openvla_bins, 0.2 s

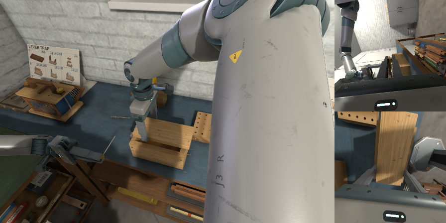R -69 64 654, 4 71 70, -29 68 -67, 94. L -252 171 610, 97 15 -21, 4 71 70, 12. Base. Camera 636, -4 -71 -70

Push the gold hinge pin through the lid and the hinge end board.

127 128 129 128 129 128 168 128 128 128 128 128 128 0 128 128 128
